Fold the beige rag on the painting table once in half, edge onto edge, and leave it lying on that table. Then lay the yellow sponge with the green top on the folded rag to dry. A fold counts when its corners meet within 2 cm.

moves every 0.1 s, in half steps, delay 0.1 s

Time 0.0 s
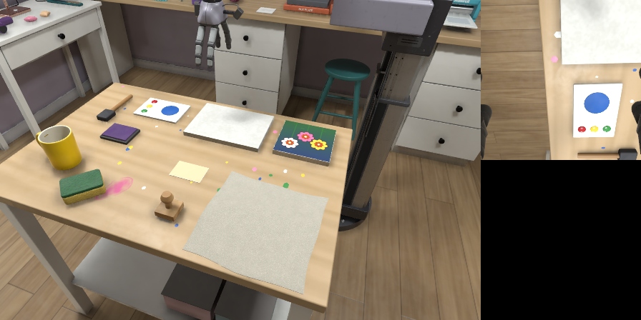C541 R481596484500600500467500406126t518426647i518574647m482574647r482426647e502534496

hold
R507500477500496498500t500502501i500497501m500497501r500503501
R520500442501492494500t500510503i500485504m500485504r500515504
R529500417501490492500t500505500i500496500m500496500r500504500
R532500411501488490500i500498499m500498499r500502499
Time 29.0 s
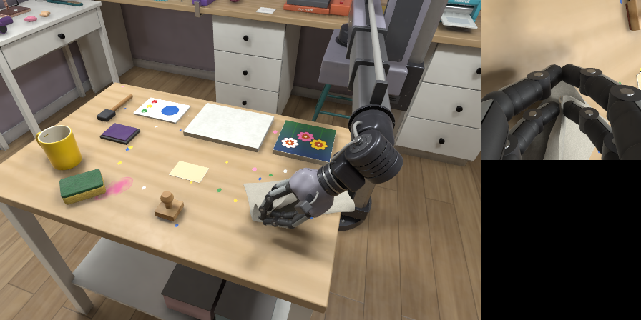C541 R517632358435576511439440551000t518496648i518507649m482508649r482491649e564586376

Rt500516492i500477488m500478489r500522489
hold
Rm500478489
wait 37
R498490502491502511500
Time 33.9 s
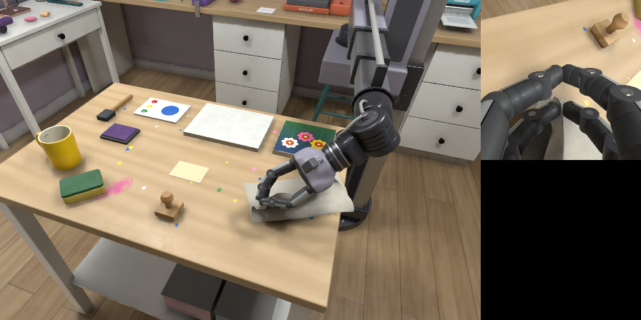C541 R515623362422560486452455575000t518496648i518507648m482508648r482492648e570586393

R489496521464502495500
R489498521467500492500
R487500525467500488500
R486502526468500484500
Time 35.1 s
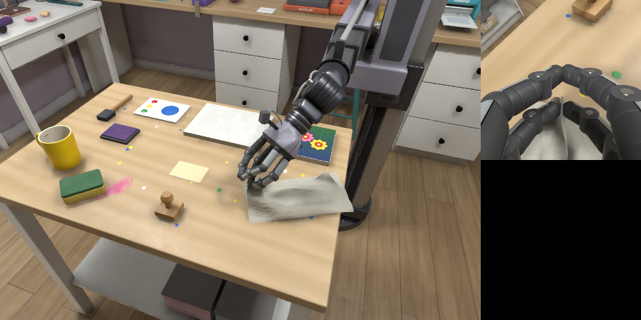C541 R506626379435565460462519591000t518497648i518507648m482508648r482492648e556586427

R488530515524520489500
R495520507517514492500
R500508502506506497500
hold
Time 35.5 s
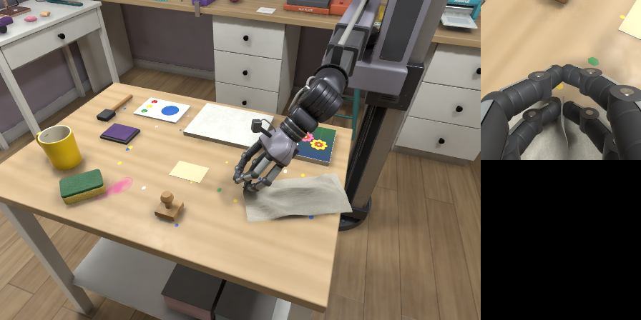C541 R504631382436573476475509596000t518497648i518507648m482508648r482492648e553586420

hold
R500500500
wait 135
R488484500495502509500
R478470499490502519500
R466472502490504517500
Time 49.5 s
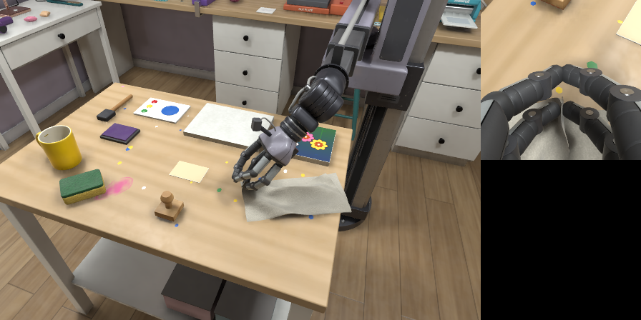C541 R502629382433570475475511596000t518497648i518507648m482508648r482492648e553586420

R455486502493504507500
R449496502496506501500
R451504502500506498500
R457512505507506495500
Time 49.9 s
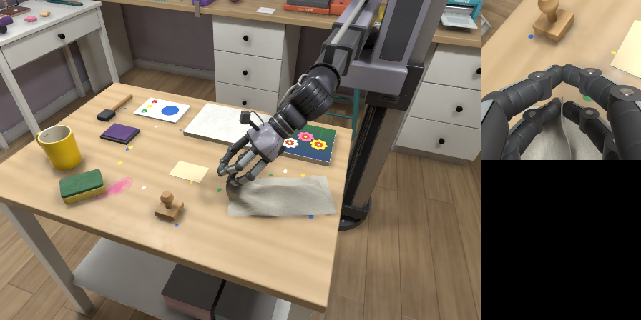C541 R493626382429565474478514597000t518497648i518507648m482508648r482492648e549586421

R461520509511508489500
R470530510516508484500
R479534507519508480500
R489524505512504485500
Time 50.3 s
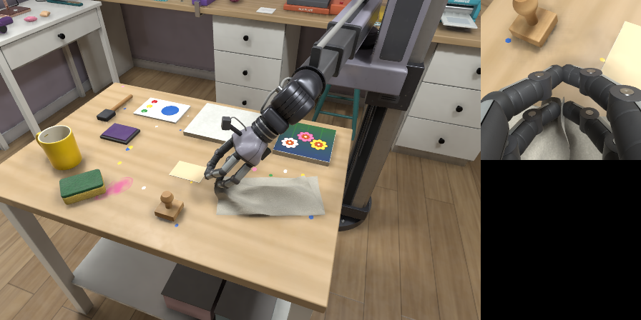C541 R486631384434573484484506598000t518497648i518507648m482508648r482492648e539586417

R498510502505502495500
hold
hold
hold
hold
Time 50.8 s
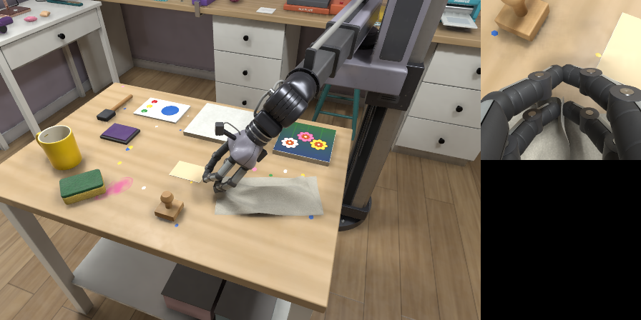C541 R485633385437577488485503599000t518497648i518507648m482508648r482492648e536586414

hold
hold
hold
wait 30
R504502502512508502500
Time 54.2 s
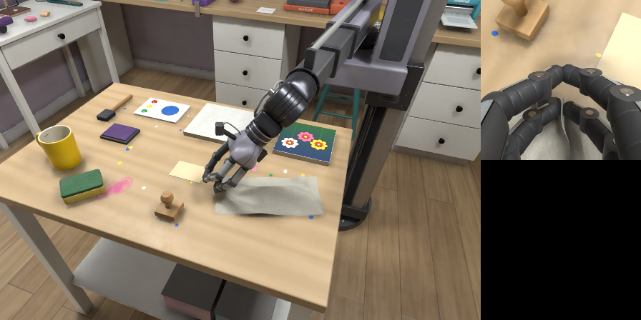C541 R485633385437577488485503599000t518497648i518507648m482508648r482492648e536586414

R507500505526516503500
R507500505532518500500
R505502507533516496500
R503502506531516492500
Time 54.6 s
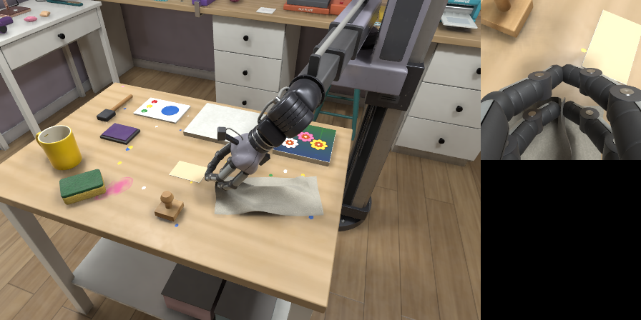C541 R486633386437577508495486599000t518497648i518507648m482508648r482492648e537586406

R501502504532516490500
R499506504528514485500
R498508504525512479500
R496512503521510475500
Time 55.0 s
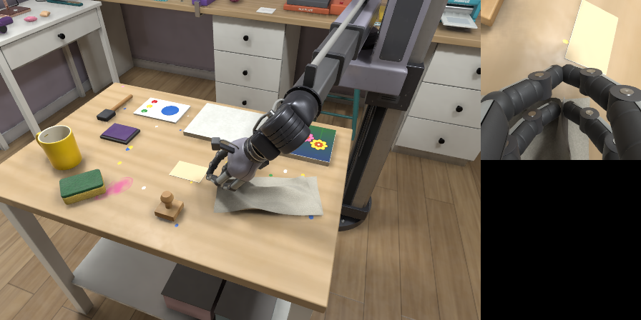C541 R487634388445578530503466594000t518497648i518507648m482508648r482492648e533586393

R492514503518510470500
R491518507512510467500
R489518509508510469500
R493510511505506480500t500510495i500484492m500484492r500516492
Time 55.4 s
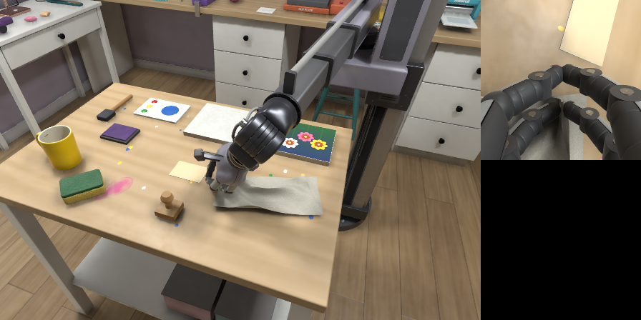C541 R486637390466584542501455589000t518497648i518507648m482508648r482492648e521586386

R497504510503502492500t500504497i500491496m500491496r500510496
R499498510502500500500t500494499i500503498m500502498r500499498
R499498506502500502500t500499499i500498498m500497498r500504498
R499496504502500502500t500495499i500504499m500502498r500498498
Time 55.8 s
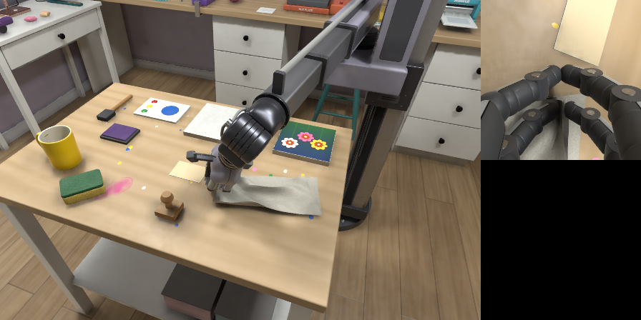C541 R485638392471585545500453588000t518493647i518507647m482509648r482491647e515586386

R499496504t500498500i500502500m500500499r500499499
R499496504504500501500t500493500i500507500m500506499r500493499
R499496504504500502500t500498500i500502500m500502500r500497500
R499496504t500493500i500507500m500507501r500493501
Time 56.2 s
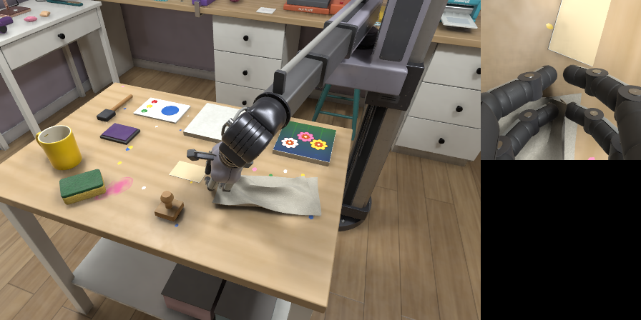C541 R485637392470583547500451587007t518488647i518511647m482511646r482488646e516586386

R499496504502500502500t500491500i500509500m500509501r500491501
Rm500508500
Rr500495500
hold
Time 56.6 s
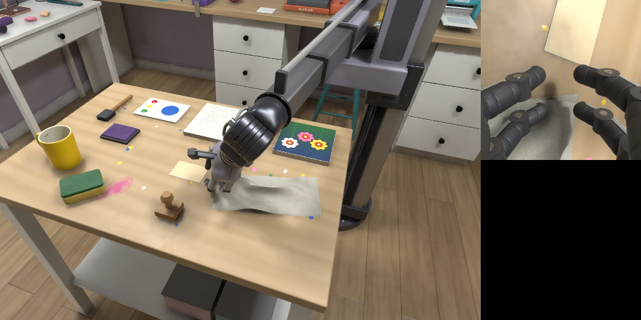C541 R485637393469583547501451587024t518479647i518520647m482520647r482480647e516586386

hold
Rm500501500
hold
R502500500502498502500
R506492501503490510500
R512482502503480521500
R516476502501474524500
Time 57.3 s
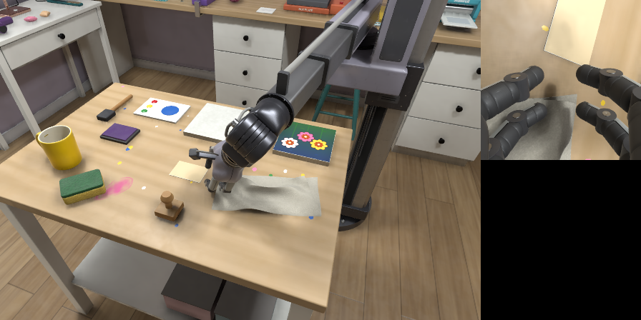C541 R486636393465581547500450586026t518479647i518521647m482521647r482479647e519586386

R516478502499470522500
R518486502496468516500
R524490505494466511500
R527492508497464508500
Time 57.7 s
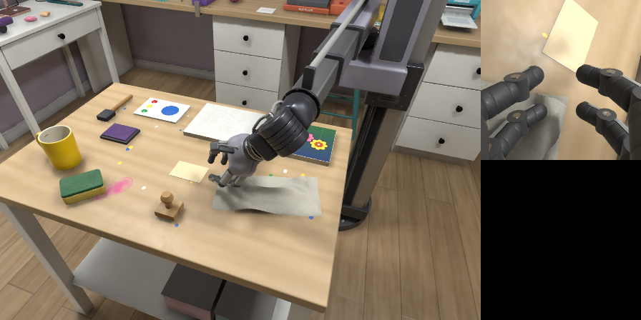C541 R488632393445574537490449586026t518479647i518521647m482521647r482479647e533586393

R529494508499462504500
R533496506500462502500
R535496509500464502500
R537496511502464502500
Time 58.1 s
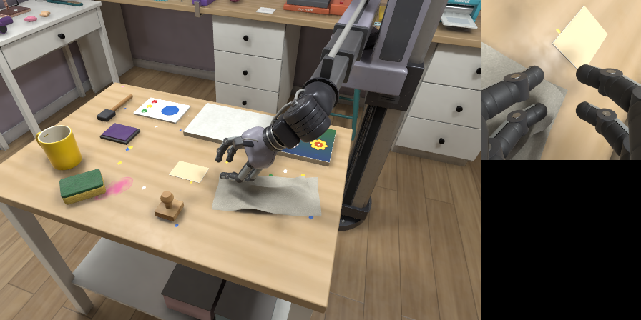C541 R494631394434572520469450581026t518479647i518521647m482521647r482479647e545586404

R537496511504464502500
R539496509506462501500
R541496509508462501500
R541498509508464501500
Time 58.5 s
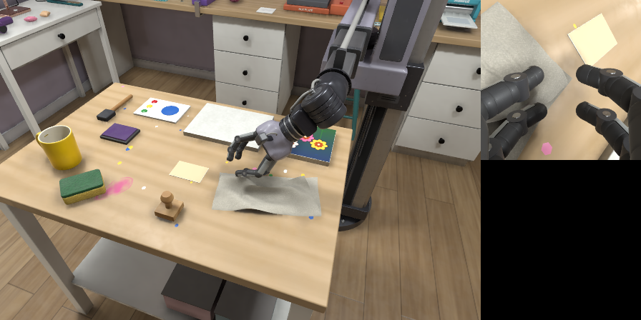C541 R502630396430571504451447569026t518479647i518521647m482521647r482479647e555586416

R539498511508464501500
R539498509508464501500
R541498509508464501500
R541498507508464501500
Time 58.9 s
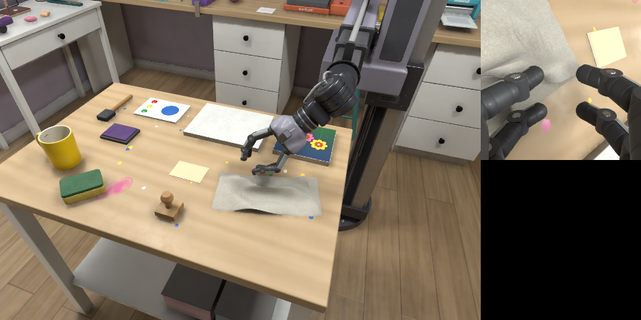C541 R510629397429570489435443550026t518479647i518521647m482521647r482479647e563586427

R537500507508464503500
R536500505508464503500
R536500505506464503500
R536500503506464501500
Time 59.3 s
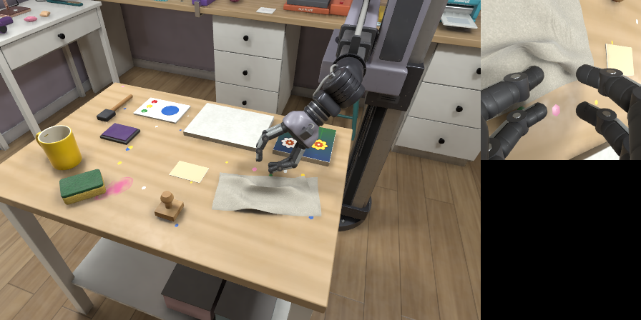C541 R518629398433570475426439528026t518479647i518521647m482521647r482479647e569586437

R536502503506464501500
R536502501506464501500
R538502499506464501500
R540504499508464501500
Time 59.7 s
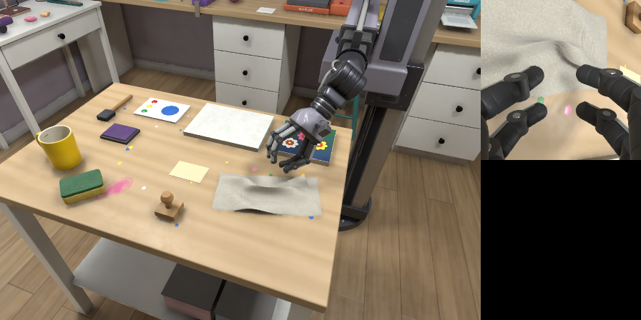C541 R527629398440570461423437505026t518479647i518521647m482521647r482479647e572586445

R541506497508464501500
R541506497508464501500
R537508497508464499500
R535508496510462499500
